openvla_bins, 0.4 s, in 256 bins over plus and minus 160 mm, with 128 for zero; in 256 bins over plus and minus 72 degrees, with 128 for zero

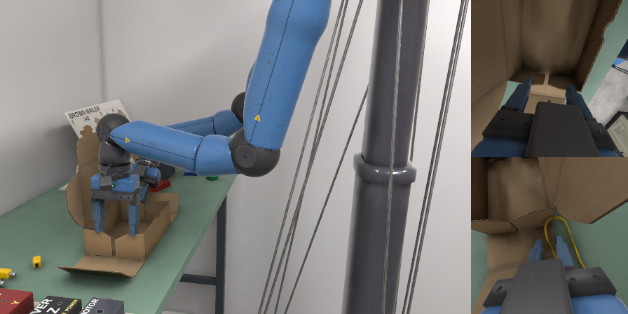R -301 143 1254, -23 88 -41, -97 -20 11, 28. L -270 160 977, -4 97 24, 99 8 -12, 71. Base. Camera 478, 3 -97 -24

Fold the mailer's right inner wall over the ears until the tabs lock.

128 128 128 128 128 128 42 128 128 128 128 128 128 197 128 128 128
